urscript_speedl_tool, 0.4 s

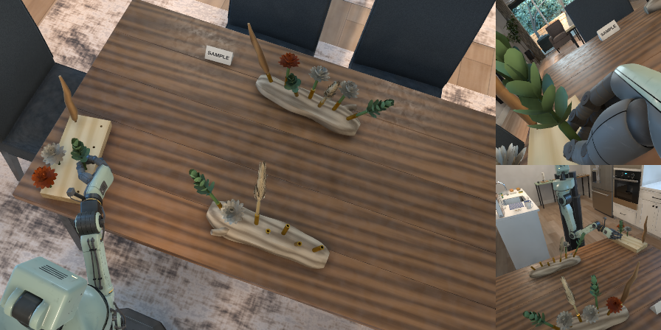R -414 1654 838, -63 38 68, 73 0 68, 6, tips 19 42 149, 30 66 150, 8 68 150, -13 51 68. Camera 1746, 8 89 46, 100 -9 0

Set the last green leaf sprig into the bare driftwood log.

speedl(in_tool([0.108, 0.023, -0.085, 0.08, 0.00, 0.02]), a=5)
rq_move(255)
set_thumb([0.000, 0.000, 0.000])
set_index([0.000, 0.000, 0.000])
set_middle([0.000, 0.000, 0.000])
set_ring([0.000, 0.000, 0.000])
